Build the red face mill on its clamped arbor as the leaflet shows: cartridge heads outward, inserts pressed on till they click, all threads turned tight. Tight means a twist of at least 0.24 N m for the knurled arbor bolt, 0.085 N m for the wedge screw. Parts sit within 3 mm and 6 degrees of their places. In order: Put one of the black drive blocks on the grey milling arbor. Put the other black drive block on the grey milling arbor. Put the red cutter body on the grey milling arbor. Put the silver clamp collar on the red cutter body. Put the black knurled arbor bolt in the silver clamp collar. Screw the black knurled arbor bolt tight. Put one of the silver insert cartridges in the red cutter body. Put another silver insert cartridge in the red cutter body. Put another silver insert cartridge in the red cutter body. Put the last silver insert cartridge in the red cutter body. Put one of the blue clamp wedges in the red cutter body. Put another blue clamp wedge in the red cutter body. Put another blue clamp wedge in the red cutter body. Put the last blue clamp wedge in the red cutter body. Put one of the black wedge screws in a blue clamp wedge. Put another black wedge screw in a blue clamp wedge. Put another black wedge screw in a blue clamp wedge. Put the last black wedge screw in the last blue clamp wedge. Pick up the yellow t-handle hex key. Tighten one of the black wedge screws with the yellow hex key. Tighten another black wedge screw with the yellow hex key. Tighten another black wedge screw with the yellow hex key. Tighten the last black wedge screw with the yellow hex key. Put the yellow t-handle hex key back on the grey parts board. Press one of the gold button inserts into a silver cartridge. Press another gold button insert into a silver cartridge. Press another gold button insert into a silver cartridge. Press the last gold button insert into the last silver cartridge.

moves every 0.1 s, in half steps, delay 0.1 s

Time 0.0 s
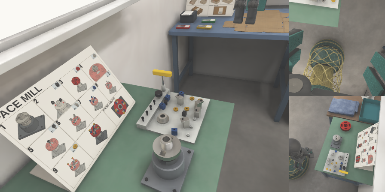C538 R570547391500600500559500581112e677442418

hold
B501500505
B504500518
R498500498 B507500535
R494502498 B510500550
R496502496 B512501560
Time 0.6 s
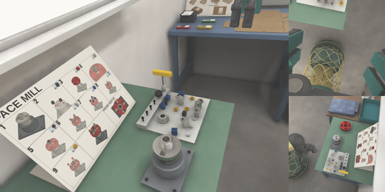C538 R557547377500600500549500587112e664442417

R498500496 B513501566
B513501564
B512501559
B510501550
B507500535
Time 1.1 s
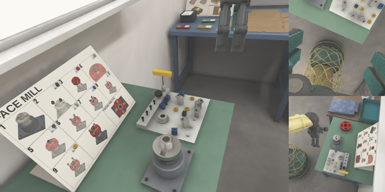C538 R539547347500600500529500596112e633442410

B504500518
R503498503
R502498505
hold
hold
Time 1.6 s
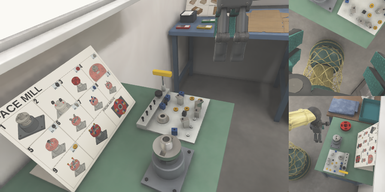C538 R538547345500600500527500596112e629442409

hold
hold
hold
E488500
E461500
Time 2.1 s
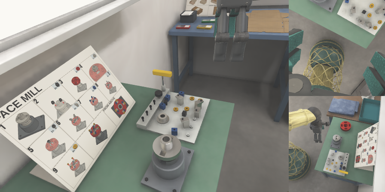C538 R538547345500600500527500596112e629442409

E428500
E403500
E395500
E409500
E440500
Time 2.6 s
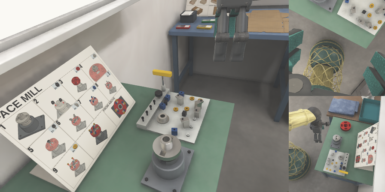C538 R538547345500600500527500596112e630442409

hold
hold
hold
hold
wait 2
R491510514500502500491
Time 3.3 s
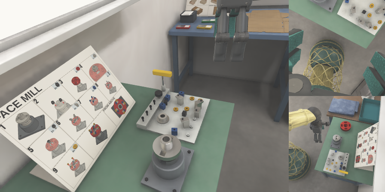C538 R538547345500600500527500596112e630442409

R482526531500506500476
R475552543500508500500
R471572550500510500472e467526516
R469580552500510500500e461532519
R468584555500510500481e460532515
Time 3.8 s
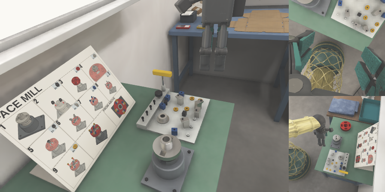C538 R532560355501600500534500594072e622448413

R469584554500510502500e460532513
R469582552500510502481e460534513
R469582552502510501500e458536514
R469582552502510501482
R469584552500508502500
